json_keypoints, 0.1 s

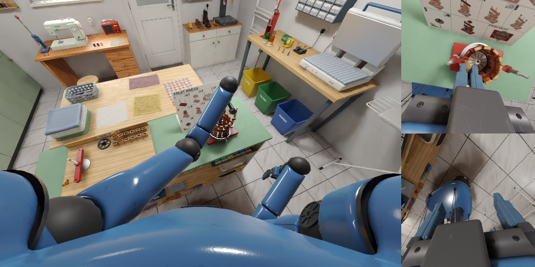R 300 -400 950, 0 0 -100, -34 -94 0, 94. L 652 -81 1139, 31 14 -94, 42 -91 0, 9. Base. Camera 101 1 1704, 56 1 -83, 1 -100 0
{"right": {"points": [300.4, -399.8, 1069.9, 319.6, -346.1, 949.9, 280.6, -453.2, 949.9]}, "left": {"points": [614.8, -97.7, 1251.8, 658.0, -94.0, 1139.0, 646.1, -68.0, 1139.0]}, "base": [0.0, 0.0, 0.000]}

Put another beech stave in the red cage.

{"right": {"points": [300.4, -399.9, 1069.9, 319.6, -346.2, 949.9, 280.6, -453.3, 949.8]}, "left": {"points": [614.9, -97.1, 1248.0, 656.5, -89.3, 1135.2, 648.1, -71.1, 1135.2]}, "base": [0.1, 0.0, 0.000]}
